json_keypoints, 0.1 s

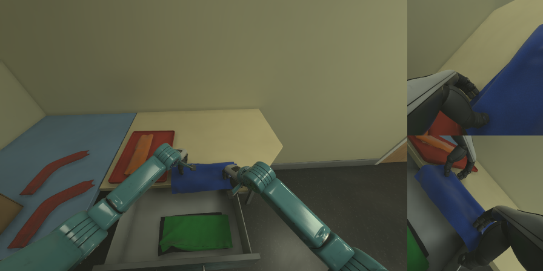R 478 -110 824, -2 0 -100, 95 31 -2, 66, tips 15 7 124, 21 87 125, 5 87 125. L 570 95 822, 1 0 -100, -100 8 -1, 45, tips 15 -17 124, 21 -77 125, 4 -77 125. Base. Head 0 41. Camera 146 0 1388, 75 0 -66, 0 -100 0
{"right": {"points": [479.9, -109.5, 944.0, 437.4, -123.2, 824.7, 518.6, -96.6, 823.4], "thumb": [15.5, 6.5, 124.5], "index": [20.9, 86.7, 125.1], "middle": [4.6, 87.4, 125.4]}, "left": {"points": [569.4, 95.7, 942.5, 537.7, 97.8, 822.2, 602.8, 92.6, 822.7], "thumb": [15.1, -16.9, 124.3], "index": [21.4, -77.3, 125.4], "middle": [4.0, -77.1, 125.1]}, "base": [0.0, 0.0, 0.000], "head": [0.000, 0.720]}

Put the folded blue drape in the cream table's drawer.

{"right": {"points": [479.9, -109.6, 943.0, 437.4, -123.2, 823.7, 518.5, -96.7, 822.3], "thumb": [15.4, 6.6, 124.4], "index": [21.0, 86.5, 125.1], "middle": [4.5, 87.7, 125.4]}, "left": {"points": [568.3, 95.7, 942.5, 536.7, 97.7, 822.2, 601.8, 92.4, 822.7], "thumb": [15.1, -16.8, 124.4], "index": [21.4, -77.5, 125.5], "middle": [4.0, -77.3, 125.2]}, "base": [-0.2, -0.1, 0.000]}
